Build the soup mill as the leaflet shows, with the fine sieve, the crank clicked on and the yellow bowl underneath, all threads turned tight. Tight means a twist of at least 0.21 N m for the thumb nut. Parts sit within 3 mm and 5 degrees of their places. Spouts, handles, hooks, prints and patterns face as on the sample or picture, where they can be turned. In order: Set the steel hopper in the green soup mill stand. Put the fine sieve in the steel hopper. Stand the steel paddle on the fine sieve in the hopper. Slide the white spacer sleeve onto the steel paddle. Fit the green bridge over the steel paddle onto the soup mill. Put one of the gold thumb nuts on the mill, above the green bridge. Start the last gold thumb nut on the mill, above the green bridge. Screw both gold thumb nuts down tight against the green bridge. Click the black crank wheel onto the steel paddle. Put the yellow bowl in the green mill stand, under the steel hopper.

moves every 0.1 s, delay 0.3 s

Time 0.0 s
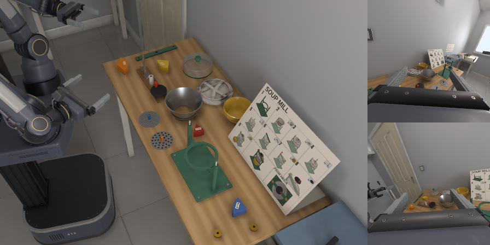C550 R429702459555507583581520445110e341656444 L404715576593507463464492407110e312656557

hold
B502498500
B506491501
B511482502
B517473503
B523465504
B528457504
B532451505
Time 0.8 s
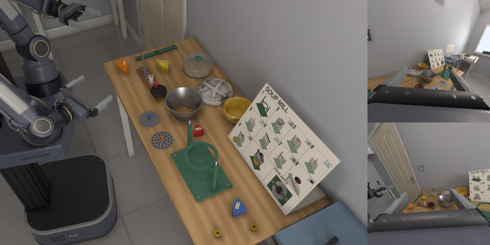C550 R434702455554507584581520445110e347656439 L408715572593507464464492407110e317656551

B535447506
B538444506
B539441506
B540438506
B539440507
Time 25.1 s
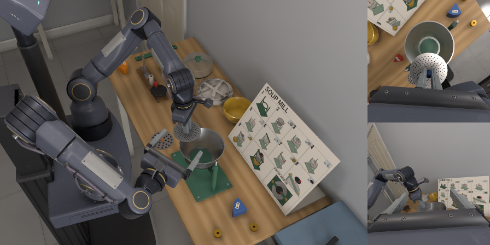C550 R502702401550507586584521450110e414656382 L510752449509600496461500408011e470688521

L512510498
L506506500
L502502501
hold
hold
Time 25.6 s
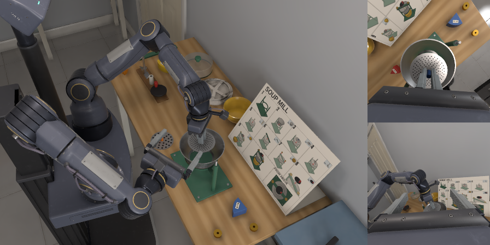C550 R501702401550507586584520450110e414656382 L520759446510599496461500408011e475694516

hold
hold
hold
L498499501
hold
L498499501
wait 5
L499500501
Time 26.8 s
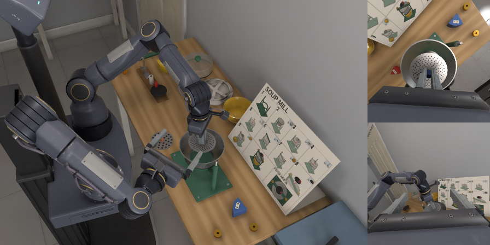C550 R501702401550507586584520450110e414656382 L520760446510599496461500408011e475694517

L499503501
L499511500
L499518500
L499525500
L499529501500500499500
L499529500
L499526501
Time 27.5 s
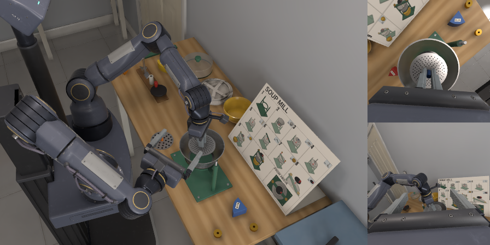C550 R501702401550507586584520450110e414656382 L520765446510599496461500408011e476696517

L499521500e506513501
L499517501
L499514501
L499512501
L499508500
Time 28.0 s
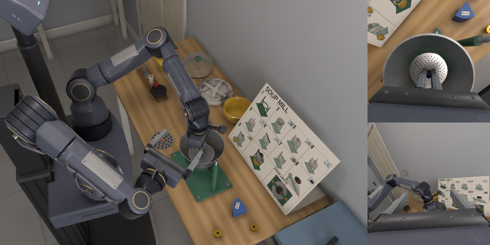C550 R501702401550507586584520450110e414656382 L520779446510599496461500408011e480703517

L499505500
L499503500
hold
hold
R499499501500500500460 L499500501500500500537
